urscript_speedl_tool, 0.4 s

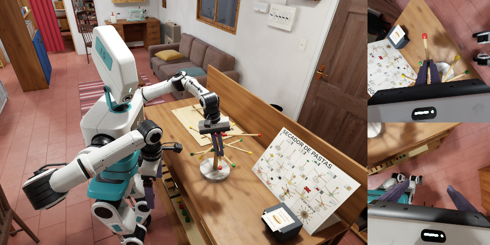R -98 659 540, 0 100 0, -11 0 -99, 128. L 169 679 760, 25 96 -16, -96 27 12, 9. Base. Camera 949, 0 56 83, 100 -1 0

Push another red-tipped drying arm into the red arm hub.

speedl(in_tool([0.000, 0.000, 0.000, 0.00, 0.00, 0.00]), a=5) # right
rq_move(0) # right
speedl(in_tool([-0.011, 0.000, -0.003, 0.00, -0.01, -0.02]), a=5) # left
rq_move(255) # left
set_base([0.000, 0.000, 0.000])
